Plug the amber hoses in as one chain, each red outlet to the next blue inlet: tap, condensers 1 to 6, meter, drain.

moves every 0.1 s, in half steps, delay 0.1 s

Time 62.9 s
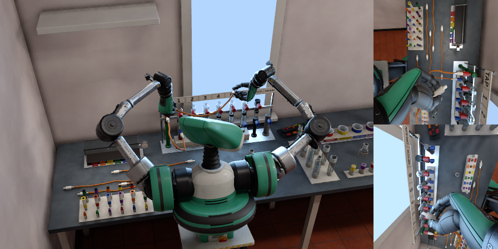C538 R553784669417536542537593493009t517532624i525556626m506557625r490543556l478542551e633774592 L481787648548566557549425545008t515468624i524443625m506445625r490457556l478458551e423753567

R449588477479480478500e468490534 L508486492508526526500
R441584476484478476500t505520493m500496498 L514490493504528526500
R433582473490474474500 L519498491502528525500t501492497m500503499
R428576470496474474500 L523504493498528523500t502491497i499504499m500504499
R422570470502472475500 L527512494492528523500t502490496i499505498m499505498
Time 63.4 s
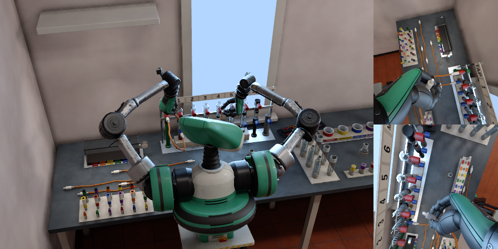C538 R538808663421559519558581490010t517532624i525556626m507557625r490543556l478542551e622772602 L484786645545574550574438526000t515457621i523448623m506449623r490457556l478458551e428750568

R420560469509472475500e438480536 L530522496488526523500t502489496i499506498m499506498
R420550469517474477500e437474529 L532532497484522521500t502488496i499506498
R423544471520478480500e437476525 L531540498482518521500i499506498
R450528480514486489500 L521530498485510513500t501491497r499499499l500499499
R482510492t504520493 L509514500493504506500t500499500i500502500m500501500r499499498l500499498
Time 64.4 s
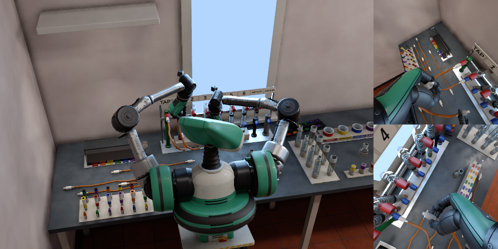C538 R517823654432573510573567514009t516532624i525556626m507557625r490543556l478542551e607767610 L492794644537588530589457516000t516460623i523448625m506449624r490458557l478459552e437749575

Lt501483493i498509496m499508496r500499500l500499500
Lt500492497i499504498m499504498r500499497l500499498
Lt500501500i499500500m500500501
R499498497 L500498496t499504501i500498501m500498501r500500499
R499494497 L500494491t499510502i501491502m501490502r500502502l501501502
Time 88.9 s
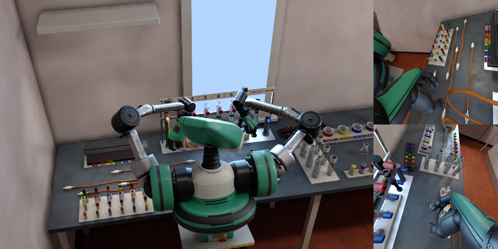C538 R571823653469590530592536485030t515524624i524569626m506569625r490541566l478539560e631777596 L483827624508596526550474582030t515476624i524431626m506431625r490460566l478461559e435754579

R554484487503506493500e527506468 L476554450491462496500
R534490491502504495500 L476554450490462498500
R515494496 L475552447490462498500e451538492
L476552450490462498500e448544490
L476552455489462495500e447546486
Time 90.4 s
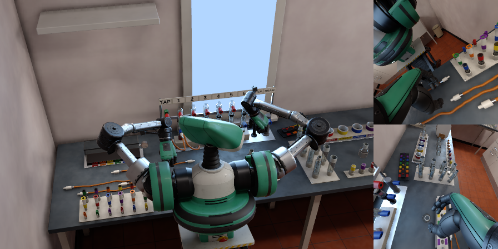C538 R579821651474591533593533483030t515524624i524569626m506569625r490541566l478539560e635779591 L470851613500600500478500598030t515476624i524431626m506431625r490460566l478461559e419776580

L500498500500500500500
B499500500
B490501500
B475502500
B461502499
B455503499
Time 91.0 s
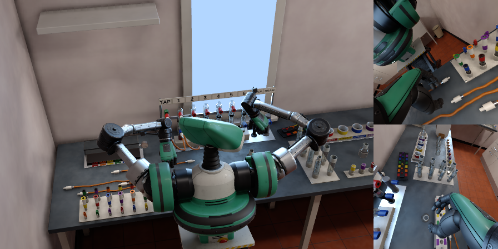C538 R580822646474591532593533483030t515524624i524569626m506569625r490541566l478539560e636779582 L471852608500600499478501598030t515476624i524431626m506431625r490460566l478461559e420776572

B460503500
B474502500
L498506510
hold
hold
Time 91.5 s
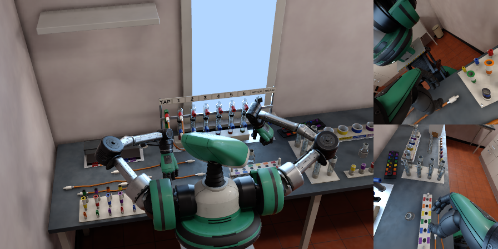C538 R582820629474590534593533483030t515524624i524569626m506569625r490541566l478539560e638779570 L473851592500600500478500598030t515476624i524431626m506431625r490460566l478461559e421776560

hold
hold
hold
hold
hold
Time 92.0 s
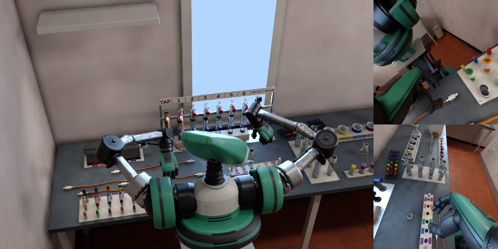C538 R582820630474591533593533483030t515524624i524569626m506569625r490541566l478539560e638779571 L473851593500600500478500598030t515476624i524431626m506431625r490460566l478461559e421776560

hold
hold
L501512498
L503530499
L503554497
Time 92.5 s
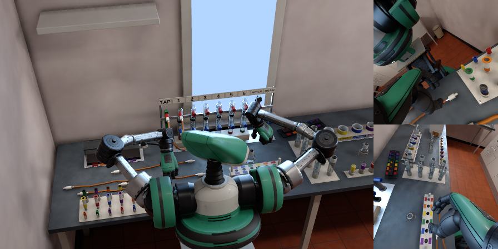C538 R582821631474591533593533483030t515524624i524569626m506569625r490541566l478539560e638779571 L473853593500600500478500598030t515476624i524431626m506431625r490460566l478461559e421777561

L505568498500498500500
L503572497
L503566497e499544513
L503552499503500499500e495540507
L500540500
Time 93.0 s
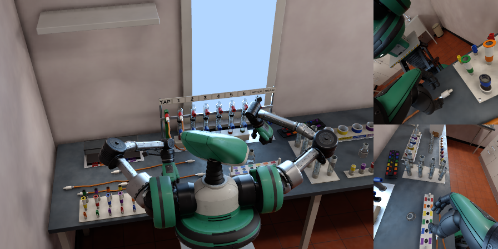C538 R582821631474591533593533483030t515524624i524569626m506569625r490541566l478539560e638779571 L474870593499600499477501597030t515476624i524431626m506431625r490460566l478461559e422787565

L500528500
L501520498
L500512500
L500508500
Li500501499
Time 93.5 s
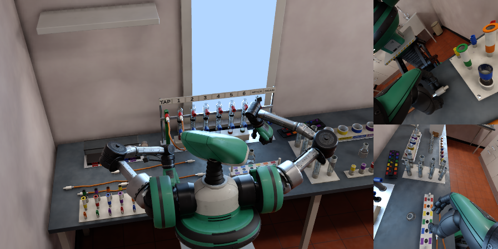C538 R582821631474591533593533483030t515524624i524569626m506569625r490541566l478539560e638779571 L474876593500600500477500597030t515476624i524431626m506431625r490460566l478461559e422789566

L500504500
Lt500499500
Lt501496500i500502500m500502500
Lt501489498i499505499m500505498r500500498l501500498
L499500497t502481495i499509498m500509497r500500497
Lt500503501i500497501m500498501r500500501l500500501
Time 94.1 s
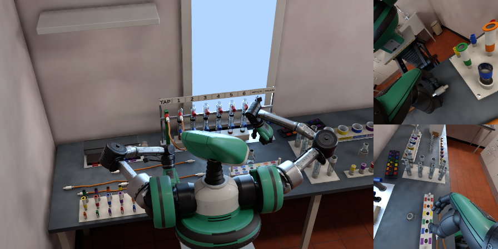C538 R582821631474591533593533483030t515524624i524569626m506569625r490541566l478539560e638779571 L474876593500600501477499597014t516466622i523437624m506437623r490460564l479461558e422789566

L499498497r500500502l500500502
L498500499500498500500t499513503i501494501m500494502
L498502499t499507501i501496500
L498504499t499505501i501499500
Lt500505500
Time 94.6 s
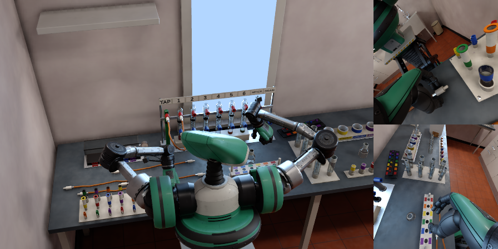C538 R582821631474591533593533483030t515524624i524569626m506569625r490541566l478539560e638779571 L474876593500600501476499597029t515474624i524430625m506432625r490460566l479461560e422789565

L500500500i500501500
hold
Lm500499500
L500500500t500500501
Lt500499501
hold
Lt500498500
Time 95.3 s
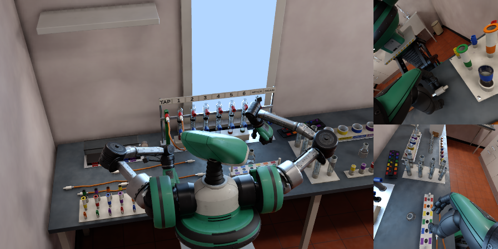C538 R582821631474591533593533483030t515524624i524569626m506569625r490541566l478539560e638779571 L474876593500600501476499597032t515477625i524431625m506431625r490460566l479461560e422789565

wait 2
Lt499498499
Lt499497499
L499506497498502499500
L500510496498504499500
hold
L500510496t500498500
hold
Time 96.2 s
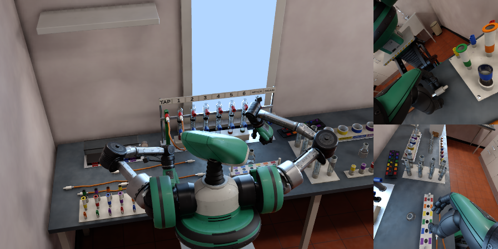C538 R582821631474591533593533483030t515524624i524569626m506569625r490541566l478539560e638779571 L474876592500600501478499598030t515476624i524431625m506431625r490460566l479461560e422789566

hold
Rt500497500i500503500m500503500 Lt500496500i500503500m500503500
Ri500504500m500504500 Lt500495500i500504500m500504500
Rm500503500 Li500505500m500504500
Lt500494500i500505500m500504500
Li500505500m500504500
Lt500493500i500505500m500504500
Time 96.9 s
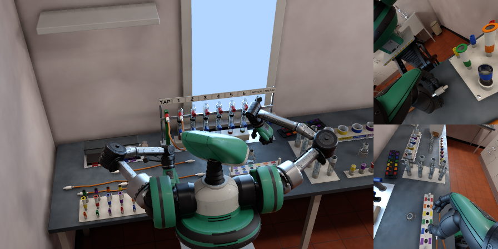C538 R582821631474591533593533483037t514521624i524573626m506573625r490541566l478539560e638779571 L474876593500600502478498598023t515475625i524438625m506437625r490460566l479461560e422789566

Lt500492499i499505500m500504500
Lt500491499i499505500m500504500
Lt500491499i500505500m500505500
Lt500491499i500505500m500505500
Lt500490499i500506500m500505500
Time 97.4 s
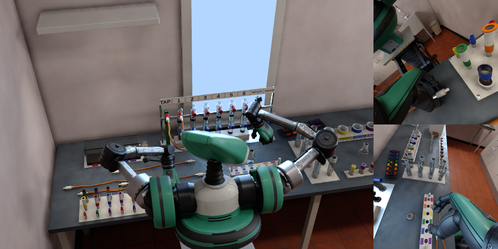C538 R582821631474591533593533483037t514521624i524573626m506573625r490541566l478539560e638779571 L474876593500600502478498598014t515474626i524445626m506444625r490460566l479461560e422789565

Lt500491499i500501500m500505500
Lt500490497i499503498m500501499
Lt501481495i498507497m499504497r500500498l500500498
Lt502474491i497511495m499507495r500500497l501500497
Lt503473491i497511495m499508496r500500497
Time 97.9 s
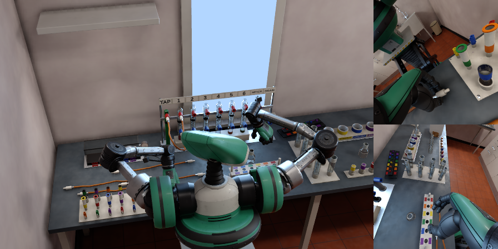C538 R582821631474591533593533483037t514521624i524573626m506573625r490541566l478539560e638779571 L474876593500600502478498598010t515472625i524447626m506447624r490460564l479461558e422789565

Li497512495r500500497l501499497
Lr500500497
Lt503475492r500500497l500500498
L499506497498502499500r500500497l500500498
L500502496
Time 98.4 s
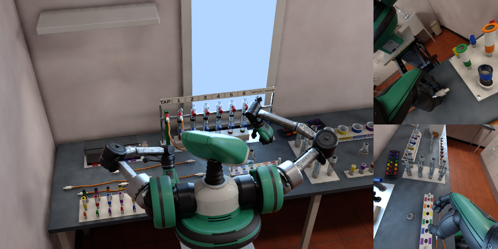C538 R582821631474591533593533483037t514521624i524573626m506573625r490541566l478539560e638779571 L474876592500600501479499598009t515471625i523446626m505447624r491460560l479460554e422789565

L502494496500504500500r500499497l500499498
L503484499504506500500
L504474500509508500500
L504468500511508500500t502476492r499499499l500499499
L504462500511510500500
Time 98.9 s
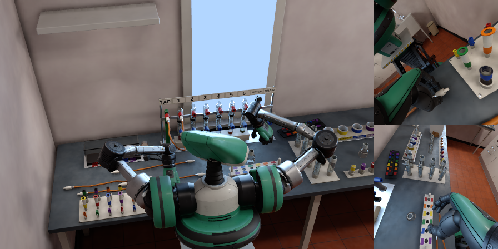C538 R582820631474591533593533483037t514521624i524573626m506573625r490541566l478539560e638779571 L475871592500600507484493599009t515470625i523446626m505447625r490459557l479459552e421786564

L506456501513514499500
L509450500516516498500i498514495r500498499
L513444501520516500500
L514438502522518501500
L516434503523522502500t503474491i496512495m500510495e500458480
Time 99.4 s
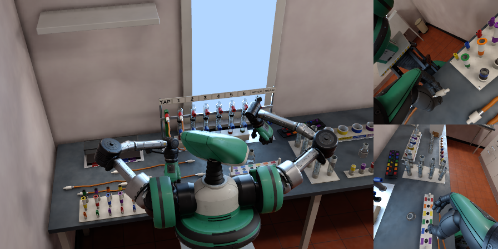C538 R582821631474591533593533483037t514521624i524573626m506573625r490541566l478539560e638779571 L477858593502597522498478597009t514470625i525447626m505446625r490457556l478458551e419778559

L519430502524524500500e501458478
L520426504526524501500e498460475
L520424504527524499500e499462473
L520424504529524500500e499466473
L521424507529526500500e499468473
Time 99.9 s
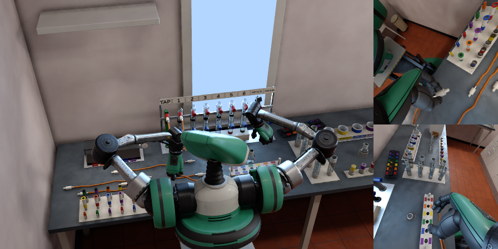C538 R582821631474591533593533483037t514521624i524573626m506573625r490541566l478539560e638778571 L483838595510589544519455587009t514470625i524446626m506446625r490457556l478458551e418768552

L521428507528526501500
L521430507528526501500
L520430509529526500500
L517432510529526500500
L515436511529526500500
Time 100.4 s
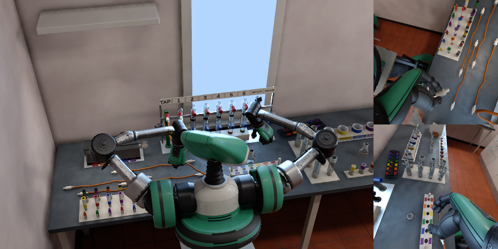C538 R582821631474591533593533483037t514521624i524573626m506573625r490541566l478539560e638779571 L489818597522575562537434566009t514470625i524446626m506446625r490457556l478458551e418762546

R495500498497502503500 L513440510529526500500
R489500495491504505500 L510442511529526500500
R480502491485506509500 L508444512529526500500e488494468
R471504487481506513500 L505446513529526500500
R465504485475510517500 L502450514529526500500
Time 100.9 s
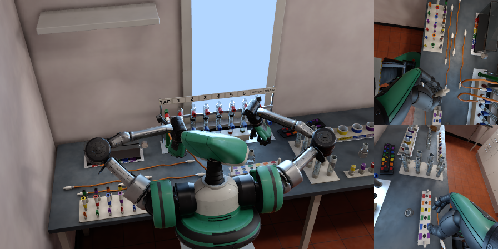C538 R578821629469592525590537476037t514521624i524573626m506573625r490541566l478539560e636777573 L492802601538557573549421536009t513470625i524447626m506446625r490457556l478458551e414760539

R462504483471510520500 L501454513528526501500
R460504482470510519500 L498456514529526500500
R460506482470512519500 L496460514529526500500
R460506482470512519500 L494464515529526500500
R461506480471512520500 L493468516529526500500
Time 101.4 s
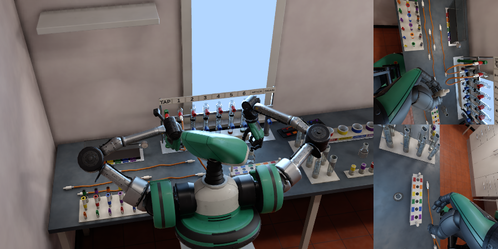C538 R567822624454589505579543456037t514521624i524573626m506573625r490541566l478539560e631777578 L492791605556537574554416502009t513470625i524447626m506446625r490457556l478458551e408766532

R462506481471510522500 L492470518529526500500
R464506482469510521500 L492472518529524500500
R465508485469512521500e490508513 L490472517529524500500
R465508485470512519500e491506511 L490470517528526501500t506474491m499511494
R466506483471512520500 L489464515526526501500
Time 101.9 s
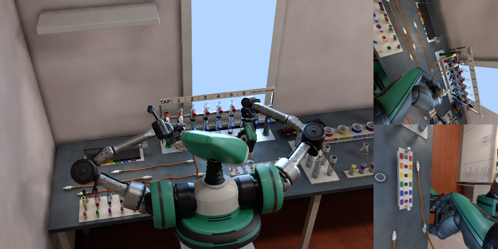C538 R556824618438578488565542437037t514521624i524573626m506573625r490541566l478539560e628779582 L490782609572519567551420468009t513470625i524447626m506446625r490457556l478458551e402776525

R464506482471512522500 L489458515527524499500
R466508483469512521500 L490454513525522498500
R466508483469510521500 L489450510524522500500
R466508483469510521500 L490452509524520500500
R465508480470512519500 L490452509522520499500
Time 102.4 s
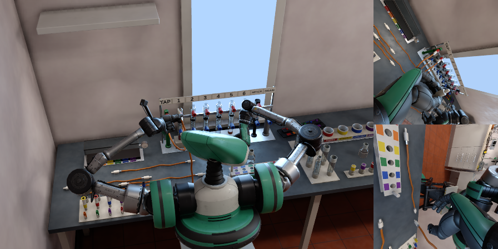C538 R546825613423559475551533420037t515521624i524573626m506573625r490541566l478539560e627784585 L487770612584505553541431441009t514470625i524447626m506446625r490457556l478458551e400782519

R464508482471512520500 L490452507518518499500
R464508482471512522500 L491454505515514500500e500496491
R463510479469512521500 L493454501515512500500
R461510479469512521500 L494454499513512499500
R454510475471512520500 L494458499511510500500
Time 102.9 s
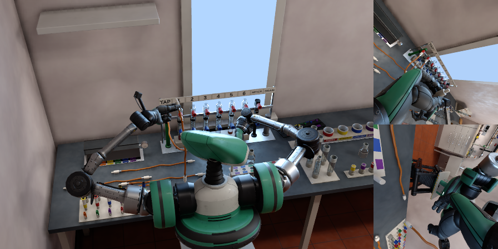C538 R536827608411536471537517409037t515521624i524573626m506573625r490541566l478539560e626791587 L485757612591498542533440427009t514470625i524447626m506446625r490457556l478458551e399782518

R449510473471512520500e491522509 L496460498509508500500
R448510470472510518500 L497466497507506499500
R453510473478508516500 L497472497505504498500
R465508480484506511500 L498482499503504499500
R477504488490504507500 L498488499502502501500
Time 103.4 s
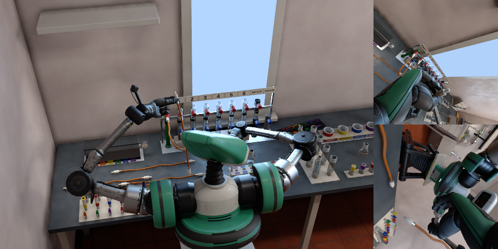C538 R523828602405516473527501404037t515521624i524573626m506573625r490541566l478539560e624797590 L485749612593495537528445422009t514470625i524447626m506446625r490457556l478458551e400781519

R490502493
hold
hold
hold
hold
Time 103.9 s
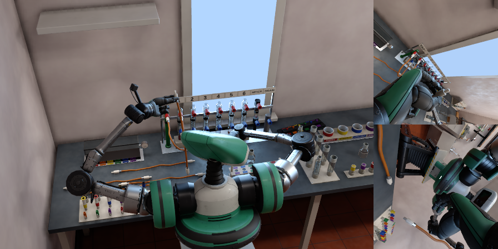C538 R522829601405515474527500404037t515521624i524573626m506573625r490541566l478539560e623797590 L484749612593496537528445421009t514470625i524447626m506446625r490457556l478458551e400781519

hold
hold
hold
hold
hold
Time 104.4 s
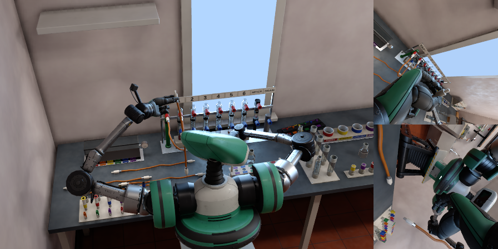C538 R522829601405515474527500404037t515521624i524573626m506573625r490541566l478539560e623797590 L484749612593495537528445421009t514470625i524447626m506446625r490457556l478458551e400781519

hold
hold
hold
hold
R490504498498500499500
R476512496
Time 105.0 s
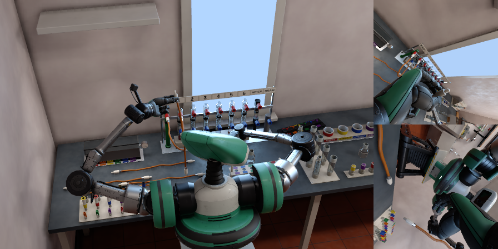C538 R522829601405515474527500404037t514521624i524573626m506573625r490541566l478539560e623798590 L484749612593496537528445421009t514470625i524447626m506446625r490457556l478458551e400781519

R456522496497500497500
R443530495495502496500
R437532494493502495500e452510529
R438532492495502496500
R447524492497502497500
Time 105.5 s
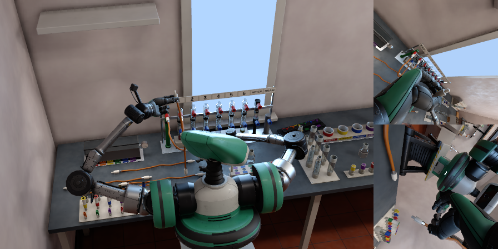C538 R509836600405517473526495404037t515521624i524573626m506573625r490541566l478539560e612801597 L484749612593496537528445421009t514470625i524447626m506446625r490457556l478458551e400781519

R458514490
R469508491
R474504491
R481502494
R486502496
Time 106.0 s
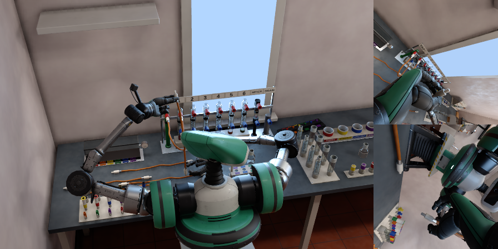C538 R499839598405517474525494404037t514521624i524573626m506573625r490541566l478539560e607803600 L484749612593496537528445421009t514470625i524447626m506446625r490457556l478458551e400781519

hold
hold
hold
hold
R498500499497500501500t500504500i500496500m500497500
R496502498496500505500t500506500i500494500m500495500
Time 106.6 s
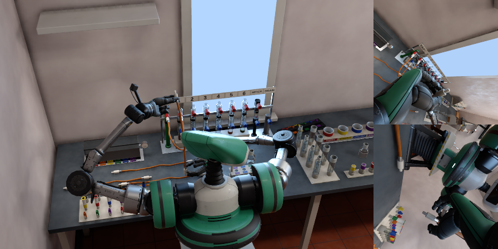C538 R498839598405517474525494403036t515521624i524573626m506573625r490541566l478539560e606803600 L484749612593496537528445421009t514470625i524447626m506446625r490457556l478458551e400781519

R497502497496500505500i500494500m500495500
R499500497497500503500t500505500i500493500m500495500
Rt500504500i500494500m500495500
Rt500504500i500493500m500495500
Rt500504500i500493500m500495500
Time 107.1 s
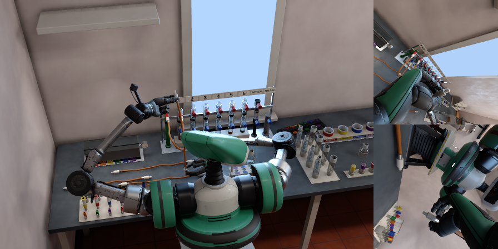C538 R497839598405514473526491404019t515530624i524562626m506565625r490541566l478539560e605805600 L484749612593495537528445421009t514470625i524447626m506446625r490457556l478458551e400781519

Rt500505500i500493500m500495500
Rt500505500i499493499m500495500
Rt501500500i499498499m500495500
Rt501500499m500495500
Rt501504499i500497499m500499500
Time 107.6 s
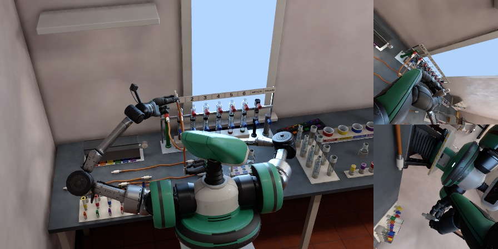C538 R497839598405514473526491404011t515531625i524557626m506557626r490541566l478539560e605805600 L484749612593496537528445421009t514470625i524447626m506446625r490457556l478458551e400781519

Rt501514496i499493498m500498498r500500499l501500499
Rt501521494i498490497m500494496r500500497l501500497
Rt502524491i497488495m499490494
Rt502522492i497487495m499490495r500500497l500500497
Rr500500497
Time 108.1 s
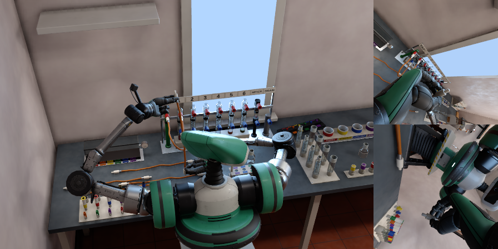C538 R497839598405514473526491404006t514535624i524555626m506557625r490540563l479540557e605805600 L484749612593496537528445421009t514470625i524447626m506446625r490457556l478458551e400781519

Ri498492497l500500498
Rt503512495m500496498r500500497l501501498
Rt501493503i501502501m501504503r500500504l500499504
Rt501497503i501500501m501500503r500500506l500499505
Rt500499502
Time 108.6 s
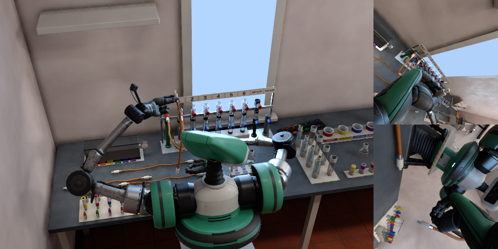C538 R497839598405514473526491404000t515541623i523551625m506553624r490540562l479539557e605805600 L484749612593495537528445421009t514470625i524447626m506446625r490457556l478458551e400781519

Rt500503500m500497500
Rt501508497i499495498m500496498r499500500l500500499
Rt502516494i498492497m499493496r500500497l500500497
R502502501504500500500t501511496i498494498m499495497r500500497l501501497 L499502497498498499500
R505504504509496500500t500502500i499498500m500499500r500500497l501501497 L497504497494494499500
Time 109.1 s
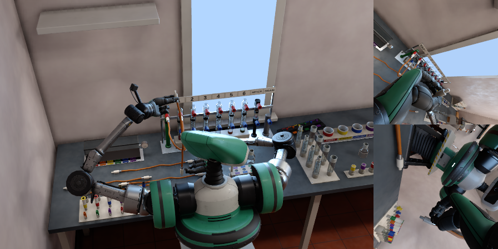C538 R497839598405514473526492404000t515544623i524550625m506551625r490540564l479539557e606805600 L484749612593495537528445421009t514470625i524447626m506446625r490457556l478458551e400781519

R507506510519492497500m500499500r500500497l501501498 L492508494488488501500
R510508513528488495500l500500498 L489512491483482503500
R511510514534488493500m500498499r500501498l500500499e489464504 L487516490481480505500
R514508513536486492500i500499499r500501500l500500501 L488518488480480506500
R513506515536486492500 L490520489478482506500
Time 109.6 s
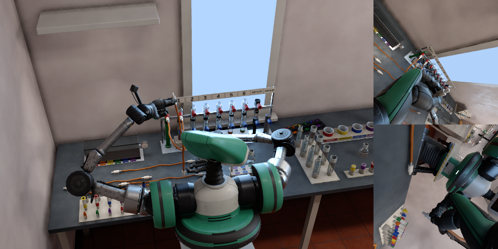C538 R500842600408524470534512406000t515542624i524550626m506551625r490541560l479540554e604798601 L482752610587503549539436434009t514470625i524447626m506446625r490457556l478458551e400779518

R511506514536486492500r500500502 L489520491478482506500
R510502513536488492500l500500501 L491522491479482508500
R510500513534488491500 L492524492478484510500
R509498510534488491500r500500501l500500501 L492524492478484510500
R508496512536488492500 L492524492476486509500
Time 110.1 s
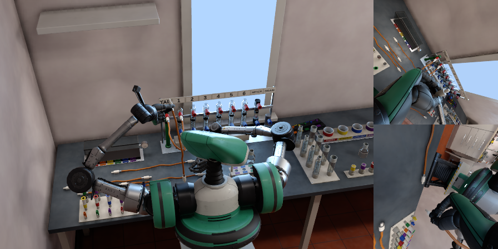C538 R503844604414540470546537419000t514541625i523548625m506551625r490541562l478540556e602789600 L479759609578520560553429454009t514470625i524447626m506446625r490457556l478458551e402775520

R506494511536488492500 L494528493476486509500
R506494511536488492500t501503499i500501500e490454493 L494530493477486512500
R505492509534488491500e491452491 L496530494476488514500
R502488510536488492500e493458490 L498530495476490514500
R503490508536486492500e496464489 L498534495476490514500
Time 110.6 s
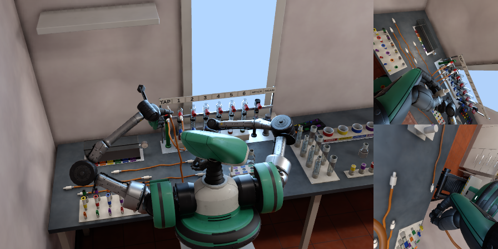C538 R505843607420556476557556440000t514541625i523548625m506551625r490541563l478540557e601779599 L477768607567540562565427477009t514470625i524447626m506446625r490457556l478458551e405770525

R500486511536488492500 L500532496476490514500
R500488509536488492500 L502538496474492515500
R499484508536488494500 L503538497476494516500
R497484507534488493500t500504498 L503540497476494516500
R494482508534486491500 L506542496475496517500
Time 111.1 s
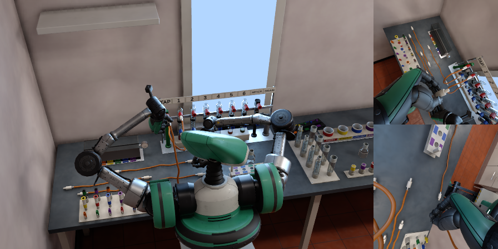C538 R505840610426567488566568468000t514541625i523548625m506551625r490541563l478540557e598769595 L477778606556561556575434497009t514470625i524447626m506446625r490457556l478458551e409764532

R492480508536486492500m500498499 L507544499475498517500
R490480507536486494500t501505499r500500499l501500499 L509546500475500517500
R490478509536486494500r500500498e480458480 L513548499474502519500e529480534
R488476508536486494500l500500499 L515550500476502520500e532478536
R484474506534486493500t500504498i501502500l500500499 L515550500476504520500e531484538
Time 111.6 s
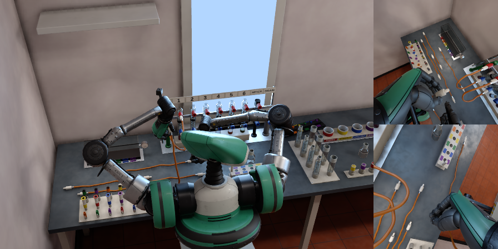C538 R503835612432573501573568500000t514541624i523548625m506550625r490541562l479540556e593759591 L479792605544581540585448511009t514470625i524447626m506446625r490457556l478458551e416759541

R483476503532486492500 L517550501477506518500e533490543
R485480504525490493500r499500500 L515540500481506513500e527494534
R491484505517492497500 L511528500487504510500
R496492500510496498500 L507514499
R498496499504498500500 L503504499499502502500
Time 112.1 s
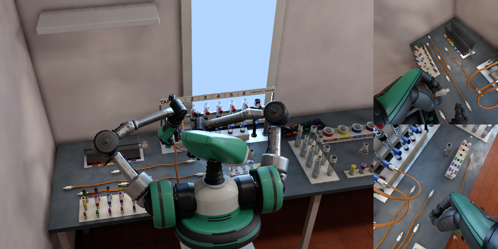C538 R499830614435576511576562521000t514541624i524548625m506550625r490541561l479540555e589753587 L482803605534591524591462515009t514470625i524447626m506446625r490457556l478458551e423758548

hold
Rr500501499
hold
hold
hold
